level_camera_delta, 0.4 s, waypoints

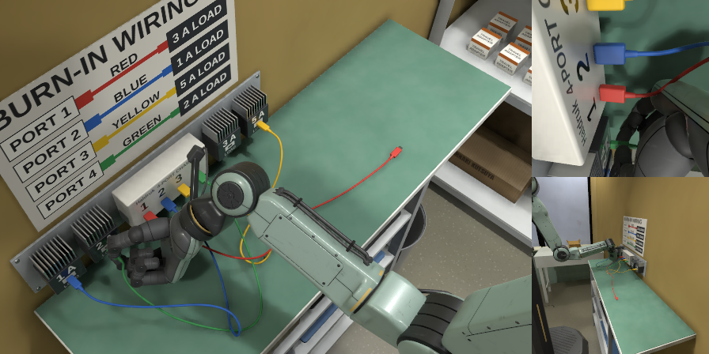R -249 844 422, -98 8 -20, 10 99 -10, 0, tips 20 47 128, 25 66 131, 9 54 76, -14 52 68. Base. Camera 928, 0 82 57, 100 0 0

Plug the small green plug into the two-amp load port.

R493498508500500500500t505520488i504480487m500500501r500500500 B500500500
